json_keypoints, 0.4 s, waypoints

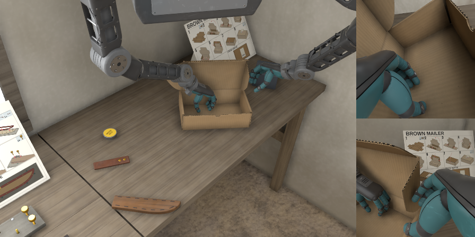R 166 -312 157, 7 57 -82, 99 8 15, 43, tips 15 18 124, 21 76 126, 4 76 125, -13 77 122. L 224 -129 17, 1 0 -100, -15 99 -1, 35, tips 15 -23 124, 21 -72 125, 4 -75 125, -12 -75 121. Base. Camera -913 240 966, 74 -17 -65, -21 -98 1
{"right": {"points": [157.4, -380.1, 255.0, 134.9, -314.3, 152.2, 197.3, -309.0, 161.5], "thumb": [15.2, 17.6, 124.3], "index": [20.9, 75.9, 125.6], "middle": [3.7, 75.7, 125.4], "ring": [-12.7, 76.8, 121.8]}, "left": {"points": [221.9, -129.0, 137.0, 219.5, -102.1, 16.9, 227.6, -156.9, 17.2], "thumb": [15.3, -23.1, 123.6], "index": [21.1, -72.3, 124.8], "middle": [4.4, -74.8, 124.7], "ring": [-11.9, -75.0, 121.3]}, "base": [0.0, 0.0, 0.000]}

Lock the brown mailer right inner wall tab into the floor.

{"right": {"points": [161.6, -374.3, 256.1, 138.1, -308.4, 153.8, 199.8, -302.9, 162.2], "thumb": [15.3, 17.7, 124.3], "index": [21.6, 74.6, 126.2], "middle": [3.7, 75.8, 125.4]}, "left": {"points": [220.4, -125.2, 130.4, 217.2, -95.8, 10.4, 226.0, -154.5, 10.4], "thumb": [15.2, -20.0, 124.2], "index": [21.0, -73.8, 125.1], "middle": [4.4, -75.0, 124.7], "ring": [-12.7, -76.4, 121.4]}}
